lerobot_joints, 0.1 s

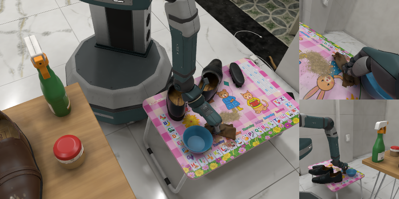R joints -62 87 86 -44 19, 310 534 301, -5 33 -94, 66 72 21, 0, tips 13 41 125, 25 45 124, 4 50 125. Torso joints 350. Camera 893 430 1202, -57 -17 -80, -28 96 0
{"j1.pos": -62.4, "j2.pos": 86.5, "j3.pos": 86.0, "j4.pos": -43.7, "j5.pos": 18.9, "grip.pos": 0, "thumb_x.pos": 13.3, "thumb_y.pos": 40.9, "thumb_z.pos": 124.7, "index_x.pos": 25.1, "index_y.pos": 45.2, "index_z.pos": 123.9, "middle_x.pos": 4.3, "middle_y.pos": 50.5, "middle_z.pos": 125.3, "t1.pos": 349.9}

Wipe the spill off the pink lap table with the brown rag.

{"j1.pos": -60.3, "j2.pos": 86.8, "j3.pos": 84.2, "j4.pos": -41.9, "j5.pos": 19.0, "grip.pos": 0, "thumb_x.pos": 17.5, "thumb_y.pos": 63.2, "thumb_z.pos": 115.5, "index_x.pos": 19.8, "index_y.pos": 36.4, "index_z.pos": 119.9, "middle_x.pos": 4.7, "middle_y.pos": 43.6, "middle_z.pos": 122.2, "t1.pos": 349.8}
